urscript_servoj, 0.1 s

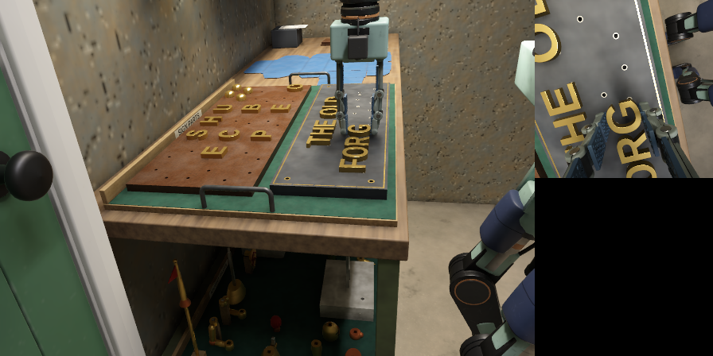R joints 32 26 33 133 -30 28 -64, 376 -10 908, 0 0 -100, -100 1 0, 42. Torso joints 396. Base. Camera 327 777 1202, 26 -85 -46, -96 -24 -9
servoj([0.5531, 0.4509, 0.5802, 2.3217, -0.5224, 0.4882, -1.1139])
rq_move(178)
set_torso([0.396])
set_base([0.000, 0.000, 0.0000])

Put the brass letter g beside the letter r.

servoj([0.5394, 0.4616, 0.5658, 2.3230, -0.5377, 0.4758, -1.0991])
rq_move(204)
set_base([0.000, 0.000, 0.0001])
